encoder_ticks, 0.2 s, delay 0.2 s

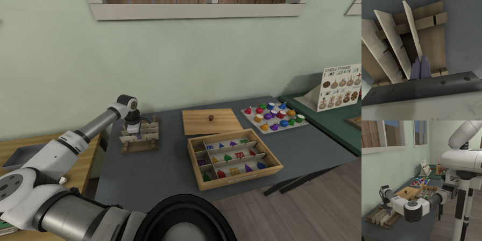R joints -86 92 90 106 88 90 58, 649 267 54, -1 1 -100, -98 -21 1, 2. Torso joints 627. Base. Camera 252 6 582, 71 5 -70, 8 -100 0
1072,3097,3076,3255,3052,3071,2705,2,627,0,0,2048

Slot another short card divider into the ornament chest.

1074,3140,3024,3251,2998,3109,2703,0,627,0,0,2048
